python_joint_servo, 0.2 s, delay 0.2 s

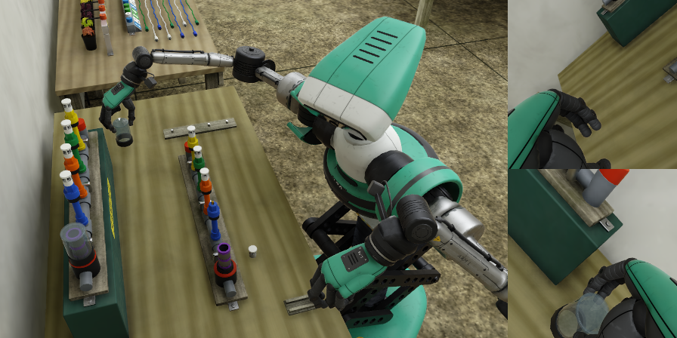R joints 112 83 -80 76 94 -66 -11, 584 -554 105, 2 0 -100, 100 6 2, 40, tips 15 18 124, 25 73 125, 6 74 125, -9 41 58, -21 40 53. L joints -14 88 77 122 102 -94 19, 419 334 244, 0 0 -100, -97 25 0, 35, tips 15 -22 124, 24 -72 125, 6 -72 125, -10 -40 66, -22 -39 59. Torso joints 117. Base. Camera 783 713 1001, -34 -66 -67, -88 47 -1
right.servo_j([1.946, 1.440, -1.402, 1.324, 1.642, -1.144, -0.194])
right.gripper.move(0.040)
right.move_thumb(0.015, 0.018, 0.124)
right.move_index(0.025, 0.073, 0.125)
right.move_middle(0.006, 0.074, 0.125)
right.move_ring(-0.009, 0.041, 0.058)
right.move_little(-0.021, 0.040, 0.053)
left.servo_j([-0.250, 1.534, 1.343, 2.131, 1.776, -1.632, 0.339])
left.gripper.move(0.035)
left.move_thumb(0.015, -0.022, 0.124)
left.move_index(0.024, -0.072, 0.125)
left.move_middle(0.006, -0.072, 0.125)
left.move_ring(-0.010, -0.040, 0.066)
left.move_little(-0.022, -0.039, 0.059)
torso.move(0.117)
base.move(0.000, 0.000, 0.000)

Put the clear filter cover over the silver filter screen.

right.servo_j([1.962, 1.450, -1.329, 1.586, 1.624, -1.233, -0.052])
right.gripper.move(0.026)
right.move_thumb(0.018, 0.047, 0.116)
right.move_index(0.023, 0.058, 0.122)
right.move_middle(0.006, 0.059, 0.120)
right.move_ring(-0.010, 0.043, 0.056)
right.move_little(-0.021, 0.041, 0.051)
left.gripper.move(0.036)
left.move_thumb(0.015, -0.021, 0.124)
left.move_index(0.024, -0.073, 0.125)
left.move_middle(0.006, -0.072, 0.126)
left.move_ring(-0.010, -0.040, 0.065)
left.move_little(-0.021, -0.039, 0.059)
